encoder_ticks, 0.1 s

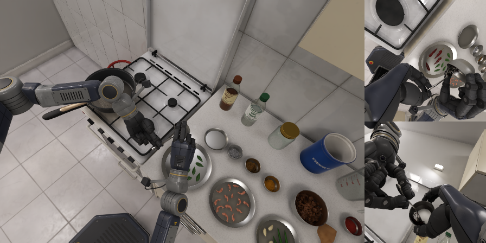R joints 28 16 -51 90 -27 13 40, 592 -1 186, 82 49 -30, 23 19 95, 56, tips 15 8 125, 24 79 125, 6 78 125, -10 42 56, -22 41 51. L joints 42 78 -84 85 111 -68 116, 505 28 174, -11 -98 -19, -13 -18 98, 0, tips 15 -39 124, 23 -53 125, 6 -52 126, -10 -43 56, -22 -42 51. Torso joints 650. Camera 322 -173 815, 42 27 -87, 65 -76 8
2372,2235,1467,3070,1737,2197,2499,56,15,8,125,24,79,125,6,78,125,-10,42,56,-22,41,51,2529,2937,1090,3010,3312,1275,3365,0,15,-39,124,23,-53,125,6,-52,126,-10,-43,56,-22,-42,51,650

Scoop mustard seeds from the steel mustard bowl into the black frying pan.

2372,2235,1467,3071,1737,2196,2499,41,16,33,122,22,66,123,5,65,122,-10,42,56,-21,41,51,2560,2906,1076,3056,3256,1340,3343,0,14,-48,121,22,-49,124,6,-47,123,-11,-43,55,-22,-41,51,650
